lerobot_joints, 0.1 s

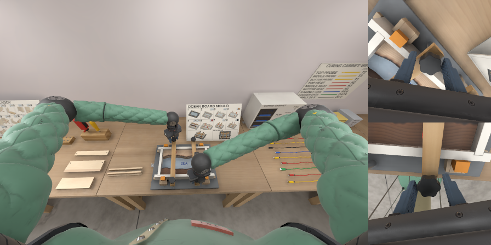R joints 74 36 -119 136 -129 75 -90, 392 -75 112, 1 0 -100, 32 -95 0, 46. L joints 77 34 -107 107 71 -70 114, 668 74 113, 0 0 -100, 60 -80 0, 46. Torso joints 936. Base. Head 0 46. Camera 146 0 836, 69 0 -72, 0 -100 0
{"right_j1.pos": 73.8, "right_j2.pos": 36.1, "right_j3.pos": -119.4, "right_j4.pos": 135.5, "right_j5.pos": -129.1, "right_j6.pos": 74.6, "right_j7.pos": -89.9, "right_grip.pos": 42, "left_j1.pos": 76.7, "left_j2.pos": 34.5, "left_j3.pos": -107.2, "left_j4.pos": 106.8, "left_j5.pos": 70.8, "left_j6.pos": -70.2, "left_j7.pos": 114.3, "left_grip.pos": 42, "t1.pos": 936.4, "forward.pos": 0.0, "left.pos": 0.0, "turn_left.pos": 0.0, "pan.pos": -0.1, "tilt.pos": 45.8}

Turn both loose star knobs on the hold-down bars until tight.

{"right_j1.pos": 76.6, "right_j2.pos": 34.8, "right_j3.pos": -122.4, "right_j4.pos": 135.6, "right_j5.pos": -128.7, "right_j6.pos": 72.2, "right_j7.pos": -104.1, "right_grip.pos": 5, "left_j1.pos": 74.9, "left_j2.pos": 35.0, "left_j3.pos": -104.9, "left_j4.pos": 106.8, "left_j5.pos": 69.7, "left_j6.pos": -71.7, "left_j7.pos": 129.8, "left_grip.pos": 5, "t1.pos": 936.3, "forward.pos": 0.0, "left.pos": -0.1, "turn_left.pos": 0.0, "pan.pos": 0.0, "tilt.pos": 45.6}
